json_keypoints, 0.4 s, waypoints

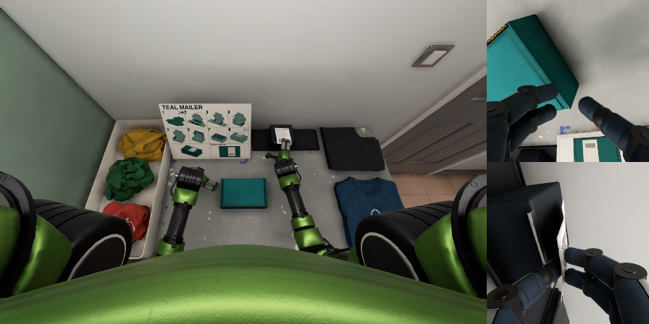R 579 -210 108, 96 -20 -21, 20 -4 98, 0, tips 0 -10 147, 12 4 145, -12 2 145. L 359 145 112, 9 -37 -92, 58 77 -25, 20, tips 0 19 146, 12 -18 146, -12 -18 147. Base. Head 0 65. Camera 96 -1 903, 42 0 -91, 0 -100 0
{"right": {"points": [464.2, -185.3, 132.9, 576.9, -209.3, 98.1, 581.0, -210.2, 117.7], "thumb": [0.0, -10.3, 146.7], "index": [11.5, 4.4, 144.8], "middle": [-11.5, 2.2, 144.7]}, "left": {"points": [348.3, 189.5, 222.9, 370.4, 160.5, 106.8, 347.2, 129.6, 117.0], "thumb": [0.0, 19.1, 145.5], "index": [11.5, -18.0, 146.2], "middle": [-11.5, -18.0, 146.5]}, "base": [0.0, 0.0, 0.000], "head": [0.001, 1.130]}

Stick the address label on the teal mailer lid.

{"right": {"points": [444.0, -173.8, 177.1, 556.4, -198.9, 142.1, 560.5, -199.9, 161.6], "thumb": [0.0, -0.3, 142.4], "index": [11.5, 2.9, 144.0], "middle": [-11.5, -1.2, 143.1]}, "left": {"points": [346.0, 189.8, 223.6, 369.0, 161.0, 107.7, 345.4, 129.8, 117.8], "thumb": [0.0, 19.6, 145.5], "index": [11.5, -17.6, 146.3], "middle": [-11.5, -18.4, 146.9]}, "base": [-0.2, -0.1, 0.000], "head": [0.001, 1.128]}
